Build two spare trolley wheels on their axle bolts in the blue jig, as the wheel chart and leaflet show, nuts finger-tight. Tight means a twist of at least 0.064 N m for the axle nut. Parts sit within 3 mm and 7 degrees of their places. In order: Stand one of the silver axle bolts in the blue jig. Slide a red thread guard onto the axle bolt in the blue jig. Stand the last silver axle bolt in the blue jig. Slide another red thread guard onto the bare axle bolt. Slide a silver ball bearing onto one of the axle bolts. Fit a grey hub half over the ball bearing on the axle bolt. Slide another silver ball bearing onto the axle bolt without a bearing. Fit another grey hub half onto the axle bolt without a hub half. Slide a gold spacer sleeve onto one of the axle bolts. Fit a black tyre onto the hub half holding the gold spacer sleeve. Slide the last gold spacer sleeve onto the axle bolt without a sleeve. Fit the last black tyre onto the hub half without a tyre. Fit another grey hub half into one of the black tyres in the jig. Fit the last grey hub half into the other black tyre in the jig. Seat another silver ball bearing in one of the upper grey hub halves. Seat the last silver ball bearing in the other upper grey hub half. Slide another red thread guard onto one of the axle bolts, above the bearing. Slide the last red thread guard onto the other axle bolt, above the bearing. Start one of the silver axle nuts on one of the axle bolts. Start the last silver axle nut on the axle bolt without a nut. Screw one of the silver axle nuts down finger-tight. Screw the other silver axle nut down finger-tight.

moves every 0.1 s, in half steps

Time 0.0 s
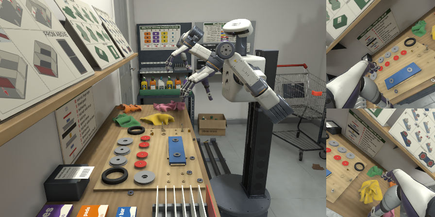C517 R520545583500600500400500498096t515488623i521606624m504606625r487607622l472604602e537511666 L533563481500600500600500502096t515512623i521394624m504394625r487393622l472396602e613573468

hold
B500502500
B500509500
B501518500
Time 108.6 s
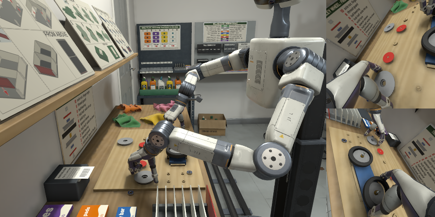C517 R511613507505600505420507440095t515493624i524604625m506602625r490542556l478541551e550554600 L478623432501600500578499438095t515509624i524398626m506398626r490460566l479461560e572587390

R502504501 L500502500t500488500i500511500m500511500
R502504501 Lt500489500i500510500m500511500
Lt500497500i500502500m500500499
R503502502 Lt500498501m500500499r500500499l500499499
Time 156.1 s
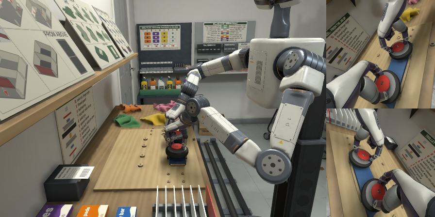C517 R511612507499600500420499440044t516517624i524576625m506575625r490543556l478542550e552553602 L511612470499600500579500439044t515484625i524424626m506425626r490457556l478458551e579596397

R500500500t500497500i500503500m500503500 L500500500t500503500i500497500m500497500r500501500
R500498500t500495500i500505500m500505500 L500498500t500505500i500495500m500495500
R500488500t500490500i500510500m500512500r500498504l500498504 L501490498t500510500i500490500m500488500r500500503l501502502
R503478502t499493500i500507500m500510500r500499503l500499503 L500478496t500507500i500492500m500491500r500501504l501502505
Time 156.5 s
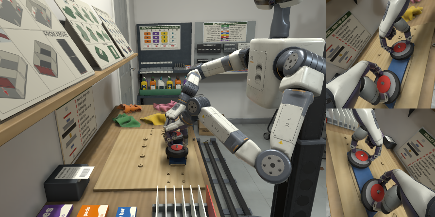C517 R511612507499600500418500442052t516512624i524580625m506579625r490543556l478542551e552553602 L511612470499600500581500441052t515488625i524420626m506420626r490458556l478459551e579596397

R512468507500490500500m500505500r500498506l501498505 L501466487i500496500m500495500r500501507l500501504
R520466513500480500500r500499504l501499503 L501458472l500501503
R531472522500468500500 L498460445498502499500r500500504l500500502
R541484525500462500500r500500502l500500502 L498466419t500499500
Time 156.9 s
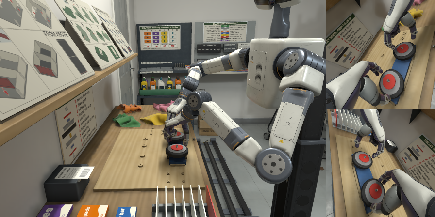C517 R515605510499600500425499433065t515507624i524586625m506587626r490540562l479539556e555549606 L511604465499600500580500440065t515493625i524414626m506413626r490460564l478461557e577593394

R548494529500458500500t500501500r500500502e538466542 L499474398498502499500t500499500r500500502l501500502
R552498530500458500500r500500502l500500502e539464540 L499478394500504500500
R551502531501458498500r500500502l500500502 L500480397l500500502
R549506530501458498500r500500502 L498482407l500500501
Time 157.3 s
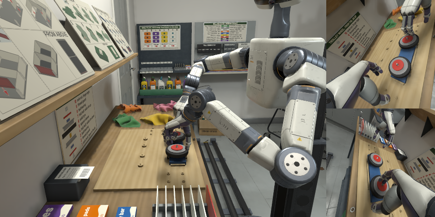C517 R525605515499600500447500415064t515507624i524586625m506587626r490540565l478539558e562542614 L511600445499600499579500439064t515493625i524414626m506413626r490460566l479461559e584586379

R542512528499458497500 L497486428501502498500
R538518526499458497500 L497490447
R531526522501458498500 L500496469
R526530518500458500500 L499498486
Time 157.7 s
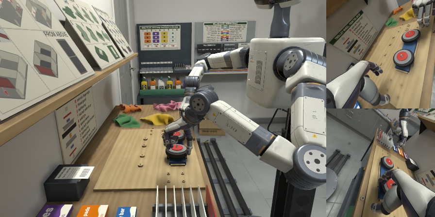C517 R532608520500600500472500404064t515507624i524586625m506587626r490540566l478539559e567540618 L511598434500600500579500438064t515493625i524414626m506413626r490460566l479461559e589582373

R522538514500458500500
R517542510500458500500
R511548505501466498500
R505546503501476498500
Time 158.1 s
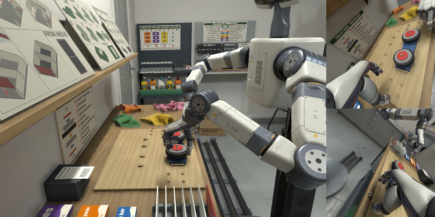C517 R535614522500600500496500400064t515507624i524586625m506587626r490540566l478539559e566542617 L511597433500600500579500438064t515493625i524414626m506413626r490460566l479461559e589581372

R502532501500488500500
R502516501
hold
hold
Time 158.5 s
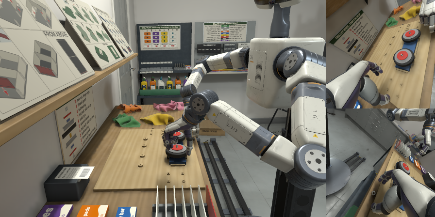C517 R536620522500600500503500400064t515507624i524586625m506587626r490540566l478539559e565544616 L511598433500600500579500438064t515493625i524414626m506413626r490460566l479461559e589581372

hold
hold
Rt500498500i499503500m500494498
Rt500492501i496510501m499478490
Rt500485500i494515500m499465472
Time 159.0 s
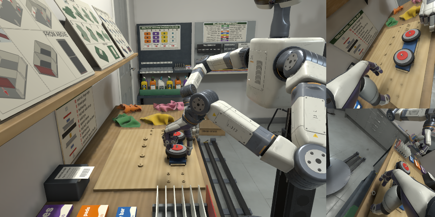C517 R536620523500600500503500400065t515502625i522594626m505570619r490540566l478539559e565544616 L511598433500600500579500438064t515493625i524414626m506413626r490460566l479461559e589581372

Rt500484499i493515498m500466461
Rt500489498m501481463
hold
hold
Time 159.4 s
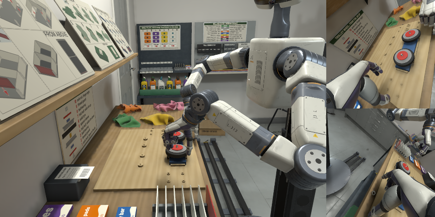C517 R536620523500600500503500400071t515488623i516605624m506544577r490540566l478539559e565544616 L511598433500600500579500438064t515493625i524414626m506413626r490460566l479461559e589581372

Rm500500497
Rt500505501i499495501
R500504500500502500500t500511501i499489501
R500508500t500514501i499486501
R500512500500504500500t500512498i500487494
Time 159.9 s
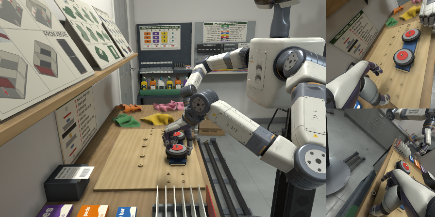C517 R536621523500600500502500400055t515499624i515594625m506544575r490540566l478539559e565544616 L511598433500600500579500438064t515493625i524414626m506413626r490460566l479461559e589581372

R500512500500504500500t500510492i500488487
R500512500500504500500t500512484i501489484
R500510500500504500500t501510485i502490489
R500510500500504500500t501511490i502490495
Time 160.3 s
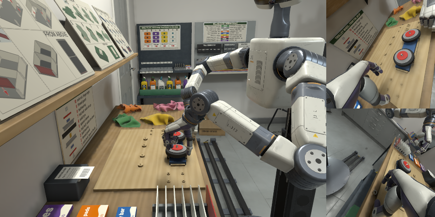C517 R536623522500600500499500400029t516515609i516575608m506544575r490540566l478539559e565545615 L511598433500600500579500438064t515493625i524414626m506413626r490460566l479461559e589581372

R502512501500506500500t501511496i501491499
R502512501t501508499
R500512500500504500500t500502500i500496500
R500510500500504500500
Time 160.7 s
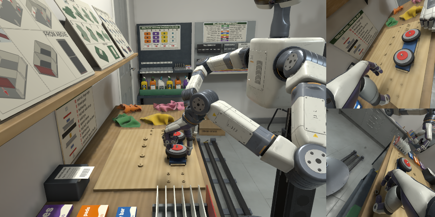C517 R536625523500600500497500400017t517524607i517568608m506544575r490540566l478539559e565546615 L511598433500600500579500438064t515493625i524414626m506413626r490460566l479461559e589581372

R500512500t500499500
R500518500500502500500t501503500
R500524500500502500500t501504500
R500526500t500502499i500497499m500500499l501500500e493506493
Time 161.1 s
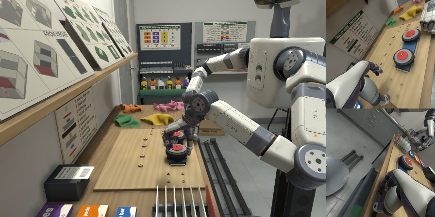C517 R536628523500600500495500400015t517526607i517567608m506544574r490540566l478539559e565547615 L511598433500600500579500438064t515493625i524414626m506413626r490460566l479461559e589581372

R500526500t500503500i501495500m501500500
R500518500t500504500i501495500
R500510500i500495500
Rt500503500i500495500m499500500
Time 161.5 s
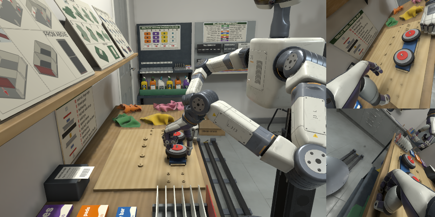C517 R536632523500600500495500400007t517530607i518561608m507544574r490540566l479539559e564548614 L511598433500600500579500438064t515493625i524414626m506413626r490460566l479461559e589581372

Rt500503500i500495500m499500500
Rt500503500
Rt500501500i500499500
Rt501501498i501497498m500500499r500500499
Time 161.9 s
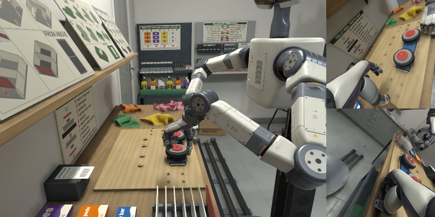C517 R536632523500600500495500400004t517532607i518558608m506543574r490540566l479539559e564548614 L511598433500600500579500438064t515493625i524414626m506413626r490460566l479461559e589581372

Rt501503497i501495497m500500497r500500497l500500498
Rt501505497i501494496m500500497
Ri501495497m500500497r500500497l501500497
R500490500t499504499i501494498m500500497r500500497
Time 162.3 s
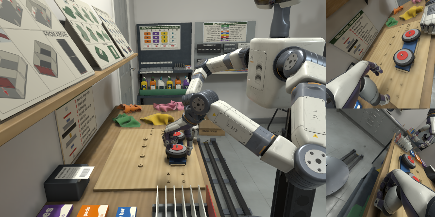C517 R536632523500600500495500400002t519534605i519558608m506543570r490540563l479539556e564548614 L511598433500600500579500438064t515493625i524414626m506413626r490460566l479461559e589581372

R500476500t499501500i501496499m500500497l501500498
R499452497m500500497r500500497l500500498
R497434493m500500497r500501498
R492424483m500501498l500501499
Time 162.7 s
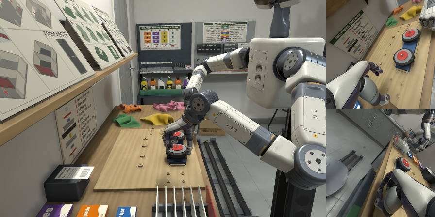C517 R536624522500600500495500400002t518533606i519558608m506544567r490540560l479540554e565545615 L511598433500600500579500438064t515493625i524414626m506413626r490460566l479461559e589581372

R486424473
R478434456501498498500
R471446440e445486464
R463464423500498500500e430496445
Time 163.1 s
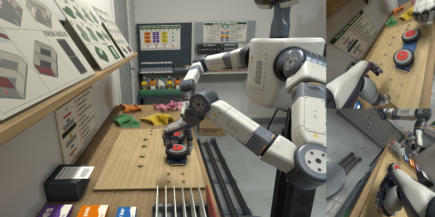C517 R531610513500600501496501400003t518533606i519558608m506544566r490541559l479540554e559542612 L511597433500600500579500438064t515493625i524414626m506413626r490460566l479461559e589581372

R457478413500498500500e424502432
R452492402e421510419
R449496396500498500500e423512408
R449498396i500495497m500500501e433514407
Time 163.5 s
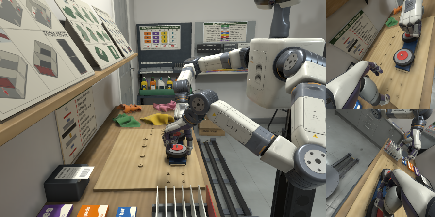C517 R522608494501600501497501400003t518533606i519558608m506544566r490541559l479540554e544543597 L511597433500600500579500438064t515493625i524414626m506413626r490460566l479461559e589581372

R449498396499498502500r500501499e441514405
R451500400t499502499i501494497m500500499l500501499e448510405
R454500406i501494496m500500498r500501498l500501498e456506407
R463500426t499503498i501493496m500500497
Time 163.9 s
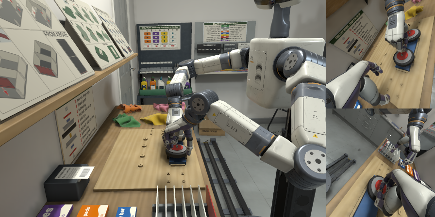C517 R513608476501600501498501400003t518533606i518557608m506544565r490542558l479541552e534545579 L511598433500600500579500438064t515493625i524414626m506413626r490460566l479461559e589581372

R474500447499498502500t499504498r499501498l500500498
R486500470
R494500487t499502499i501494497m500501499
Rt499500500i501496498m500500501l500500501 L500500500
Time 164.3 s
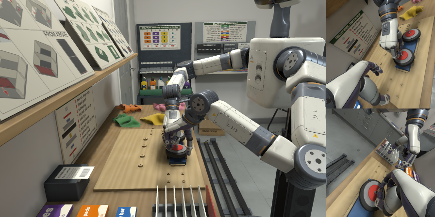C517 R510608470500600501499501400003t518533606i518557608m506545563r490543556l478541551e531546571 L511598433500600500579500438064t515493625i524414626m506413626r490460566l479461559e589581372

Rm500500502r500500501
Rm500499503r500499502l501499502
hold
hold
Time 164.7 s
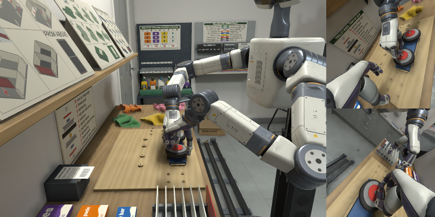C517 R510608470500600500499500400003t518533607i519557608m506544566r490542558l479540553e531546571 L511598433500600500579500438064t515493625i524414626m506413626r490460566l479461559e589581372

R498508499
R498514499
R498520499
R498520499
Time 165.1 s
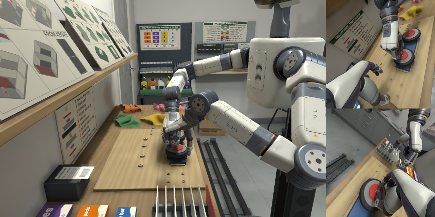C517 R510611470500600500499500400003t518533607i519557608m506544566r490542559l479540553e531547571 L511598433500600500579500438064t515493625i524414626m506413626r490460566l479461559e589581372

R501516498
R501510498
R500506500
hold
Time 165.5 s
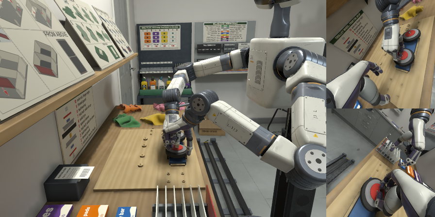C517 R510613470500600500499500400003t518533607i519557608m506544566r490542559l479540553e532549570 L511598433500600500579500438064t515493625i524414626m506413626r490460566l479461559e589581372

R500502500
hold
hold
R502500501
hold
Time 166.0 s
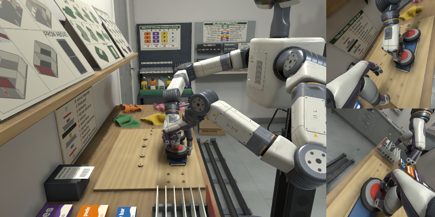C517 R510613470500600500499500400003t518533607i519557608m506544566r490542559l479540553e532549570 L511598433500600500579500438064t515493625i524414626m506413626r490460566l479461559e589581372

R499502502
hold
R498500499
hold
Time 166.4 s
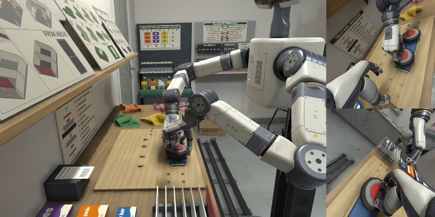C517 R510613470500600500499500400003t518532607i519557608m506544566r490542559l479540553e532549570 L511598433500600500579500438064t515493625i524414626m506413626r490460566l479461559e589581372

R501500498
hold
hold
R500502500
R500504500
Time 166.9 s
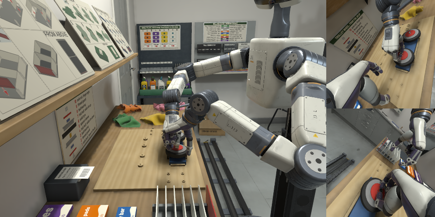C517 R510614469500600500499500400003t518532607i519557608m506544566r490542559l479540553e532549570 L511598433500600500579500438064t515493625i524414626m506413626r490460566l479461559e589581372

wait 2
Rt500502499m500500501r500500501l500500501
Rt500503498i501495497
Rm500501499r500501499l500501499
R499502502498508499500t500504498i501494497m500501498r500501498
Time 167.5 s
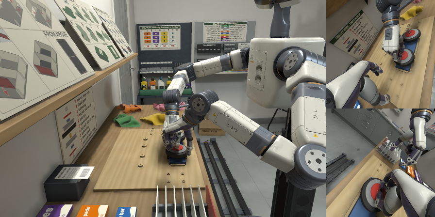C517 R510614469500600500499500400003t518533607i519557608m506544566r490542559l478541553e532549570 L511598433500600500579500438064t515493625i524414626m506413626r490460566l479461559e589581372

R499500502498520499500i501493496m500500497r500501497l500501498
R501500503500540500500t500505497m500500498e507506516
R502502504500560500500e520544517
R501502503500576500500t500503498i501494497m500501499e535584512
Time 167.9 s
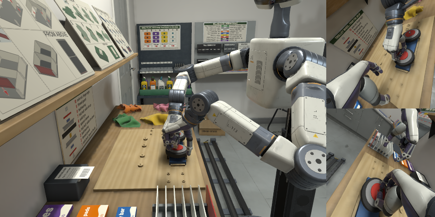C517 R510614470500600500470500405003t518533606i518558608m506545564r490543557l478542552e533552572 L511598433500600500579500438064t515493625i524414626m506413626r490460566l479461559e589581372

R501500503500592500500l500500499e540598496
R500500504502604501500t499504498i501493497
R501500503502610501500
R502500501502612501500
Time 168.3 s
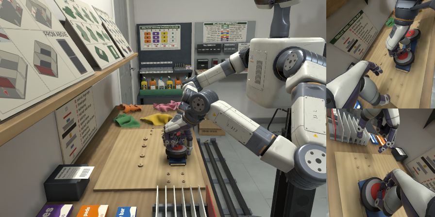C517 R510614471501600500417500444003t518533606i518558608m506545563r490543556l478541551e539568569 L511598433500600500579500438064t515493625i524414626m506413626r490460566l479461559e589581372

R502500501500586500500t500502499i501497498
R502500501500552500500t501499500i500501500
R499500502502520501500t501497500i500502500
R500498500t501498501i500500499
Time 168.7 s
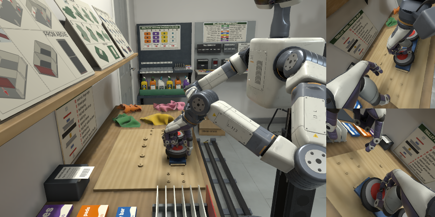C517 R510614471500600499404500474006t518531607i518559608m506545563r490543556l478541551e541574561 L511598433500600500579500438064t515493625i524414626m506413626r490460566l479461559e589581372

R499490502t500498500i500502500e492490498
R499478502t499495500i499507500m500500501r500500501l500500501e490484501
R497466512498500499500t498485501i498519500m500499505r500499502l501498503e492482514
R492456528494504499500t497483510i497525513m500498507r500498506l501498505e496482530
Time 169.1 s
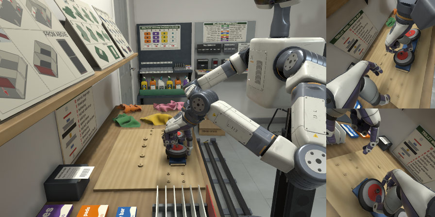C517 R510609472500600499404500474023t517521608i517573609m506544566r490542558l478540553e540572561 L511598433500600500579500438064t515493625i524414626m506413626r490460566l479461559e589581372

R482462560491506499500t497481514i498517513m500498508r500499504l501499503
R471476590487508499500t497488511m500500506l500500502
R464492612486508496500i500503503r500500502l500500502
R461498621485510498500t499500501
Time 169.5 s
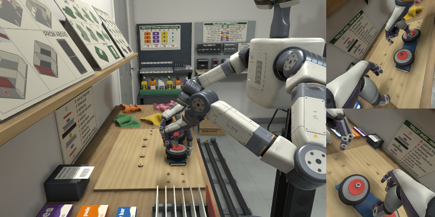C517 R505605489501600490402499479045t514506621i515587622m506544573r490541562l478539556e544570577 L511598433500600500579500438064t515493625i524414626m506413626r490460566l479461559e589581372

R460500623485510498500t500500501m500500501r500500502e557476614
R461502621485510498500t501499500r500500502l501500502e561470610
R462502620485510498500r500500502e563466600
R462502622485510498500
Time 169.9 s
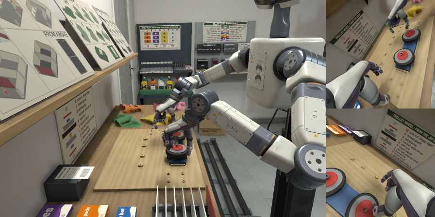C517 R497605512501598480401499486045t515506622i515588622m506544574r490541565l479539558e555565598 L511598433500600500579500438064t515493625i524414626m506413626r490460566l479461559e589581372

R460500623485510498500r500499501l500500501
R460502623485510498500t499500500r500499501
R461502621485510498500t501500500
R461502624485510498500t501500500
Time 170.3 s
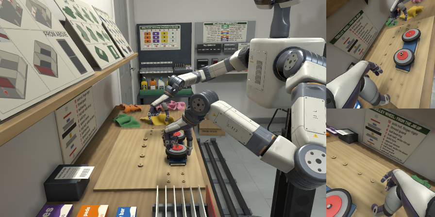C517 R490605532501596472400499492045t514506622i515588622m506544574r490540566l478539559e568558612 L511598433500600500579500438064t515493625i524414626m506413626r490460566l479461559e589581372

R462502620485510498500
R462504620485510498500e540464534
R468518602485510498500e530476523
R473536582487510499500e520490513
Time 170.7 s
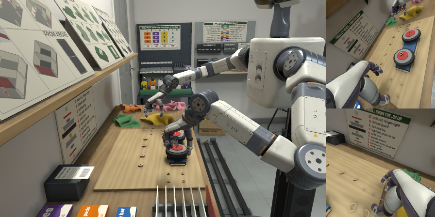C517 R483607556501592461400500499045t515506622i515588622m506544574r490540566l478539559e576552619 L511597433500600500579500438064t515493625i524414626m506413626r490460566l479461559e589581372

R486552550489508498500
R492552525
R498538508497502501500
R499520502
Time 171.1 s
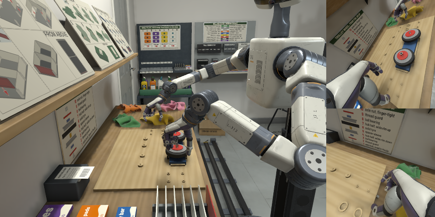C517 R481616560500590457400501502045t515506622i515588622m506544574r490540566l478539559e577554619 L511598433500600500579500438064t515493625i524414626m506413626r490460566l479461559e589581372

R499506502
hold
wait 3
R500510500t499503497i500494492 L500500512
R500522500t501511489i501489485 L500502526
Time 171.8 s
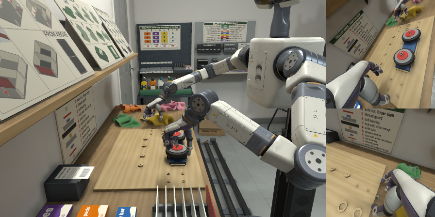C517 R481616561499591457400500502043t515506621i515585621m506544574r490540566l478539559e577554619 L511598434500600500579500438064t515493625i524414626m506413626r490460566l479461559e589581373

R500534500t501512486i501490487 L500506549
R500540500t501510489i501491494 L499508570e466530545
R498542499t501508495i501491499 L499510593498502499500e455536562
R498542499501498498500i501495499 L500512608e451536573
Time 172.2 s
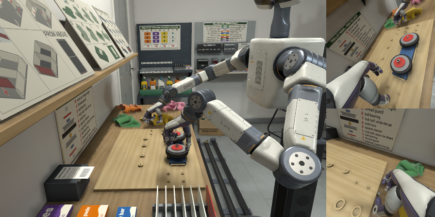C517 R481622561500591458400500502024t516519607i516573608m506544574r490540566l478539559e576557617 L511599443500600500579500438064t515493625i524414626m506413626r490460566l479461559e583586380

R500538500t501503499i501496499 L500512608e452530574
R502536501i500498500 L501512602
R502530501 L499508582
R500524500t500503500i500495500 L500506561
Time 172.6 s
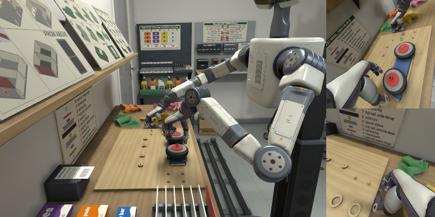C517 R481630561501591458400501501017t517524606i517568608m506544574r490540566l478539559e575560616 L511601465501600499578499438064t515493625i524414626m506413626r490460566l479461559e574591394

R500518500t500504500 L499504532
Rt500504500i501495500 L501502514
Rt500504500i500495500
R501502498
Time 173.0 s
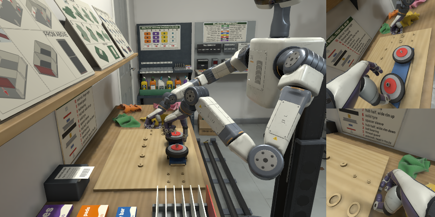C517 R481632561501591458400501501010t517528606i518562608m506544574r490540566l478539559e575561615 L510602470500600499578499438064t515493625i524414626m506413626r490460566l479461559e573592397

Rt500503500i500495500
Rt500503500i500496500 L500500500500502500500
Rt500503500
Rt500500499i500499500
